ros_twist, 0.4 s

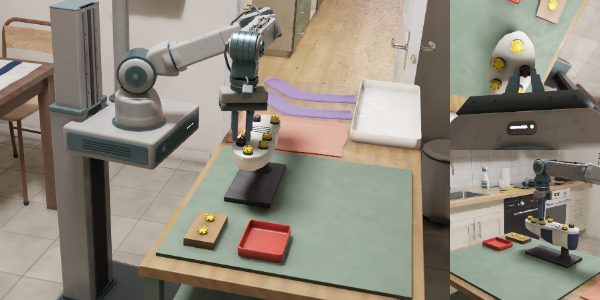R 473 -262 1067, 0 -1 -100, -88 -48 0, 21. Base. Camera 940 -1707 1712, -30 86 -41, 94 35 4

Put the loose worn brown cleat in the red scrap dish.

twist: {linear: {x: 0.000, y: 0.000, z: 0.000}, angular: {x: 0.00, y: 0.00, z: 1.18}}
gripper: {position: 0.000}
cmd_vel: {linear: {x: 0.000, y: 0.000}, angular: {z: 0.000}}
